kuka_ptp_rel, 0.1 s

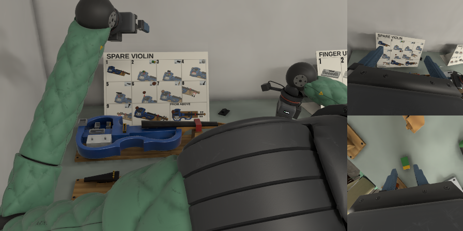R joints 38 40 -40 117 -119 101 -4, 691 -173 948, 11 21 -97, 85 -53 -2, 44. L joints 39 38 -9 122 -131 75 16, 806 290 1284, 85 -39 -36, -40 -92 6, 110. Torso joints 742. Base. Camera -127 373 1503, 86 -21 -47, -23 -97 1

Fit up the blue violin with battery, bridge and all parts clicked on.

R: PTP_REL {A1 1.17, A2 0.29, A3 -2.14, A4 -0.73, A5 -0.11, A6 0.10, A7 0.13}
